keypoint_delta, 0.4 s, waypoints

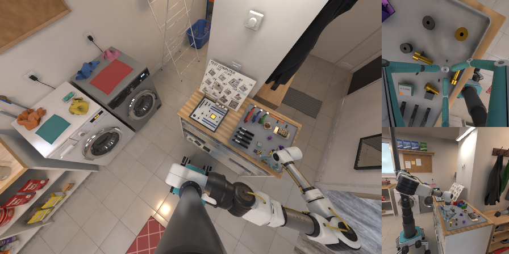R 598 1062 128, 0 100 1, -68 0 -73, 29, tips 0 -21 167, 18 10 167, -18 11 167. Base. Camera 1059, -1 93 36, 100 1 0

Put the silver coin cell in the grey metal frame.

R500519500504501504498501497t500500500i500500500m500500500 B500500500
